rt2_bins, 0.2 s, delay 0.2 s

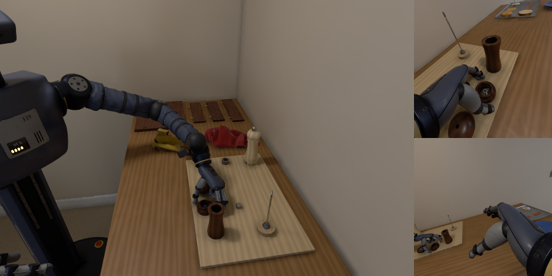R 572 -229 1171, 20 81 -56, 93 2 36, 96, tips 15 -12 123, 21 106 124, 4 106 125, -13 107 122, -28 104 102. L 612 244 890, -3 -42 -91, -100 7 0, 75, tips 15 -3 124, 24 -90 125, 6 -95 125, -10 -41 62, -21 -39 58. Base. Camera 929 -285 1537, -43 74 -52, 86 50 -1

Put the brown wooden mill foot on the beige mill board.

0 128 128 128 128 128 128 0 128 128 128 128 128 128 128 128 128 128 128 128 128 128 128 128 130 132 128 128 128 60 128 128 128 128 128 128 128 130 129 128 129 128 128 128 128 128 128 128
